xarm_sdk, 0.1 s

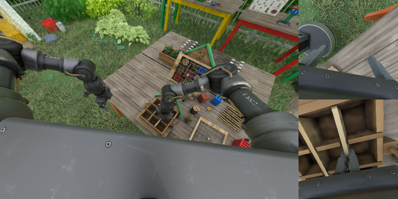R 366 -60 58, 0 0 -100, -55 -83 0, 8. L 390 326 160, 0 -1 -100, 100 7 0, 110. Base. Camera 115 9 777, 48 6 -88, 12 -99 0
right.set_servo_cartesian([365.8, -60.3, 57.8, 179.8, 0.2, -33.7])
right.set_gripper_position(61)
left.set_servo_cartesian([390.4, 325.6, 159.9, -180.0, 0.3, 93.8])
left.set_gripper_position(850)
base.move(0.0, 0.0, 0.0)

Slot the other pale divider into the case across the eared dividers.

right.set_servo_cartesian([365.7, -60.5, 57.7, 179.9, 0.2, -33.7])
right.set_gripper_position(200)
left.set_servo_cartesian([390.4, 325.1, 160.1, -180.0, 0.3, 93.8])
base.move(-0.1, 0.0, 0.0)
